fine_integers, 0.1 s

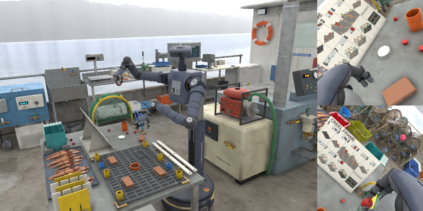R 500 -319 426, 0 0 -100, 100 9 0, 5, tips 15 33 124, 15 61 125, 7 45 64, -10 41 58, -22 41 52. L 465 35 123, -1 0 -100, -83 56 0, 62, tips 15 -9 125, 24 -87 125, 6 -86 125, -10 -40 66, -22 -39 59. Base. Camera 1231 1576 829, -49 -82 -29, -85 52 -3
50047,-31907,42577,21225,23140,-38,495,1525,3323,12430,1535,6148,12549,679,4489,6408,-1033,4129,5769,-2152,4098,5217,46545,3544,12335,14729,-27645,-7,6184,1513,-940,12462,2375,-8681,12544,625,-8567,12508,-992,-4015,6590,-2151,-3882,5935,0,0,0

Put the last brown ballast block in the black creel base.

50052,-31911,42570,21228,23144,-33,0,1511,4059,12240,1635,5370,12337,675,4489,6397,-1052,4148,5760,-2071,4013,5261,46406,961,8903,14885,-27653,-61,6615,1522,-548,12452,2373,-8759,12550,613,-8777,12552,-996,-4019,6646,-2149,-3888,5997,-4,0,-2
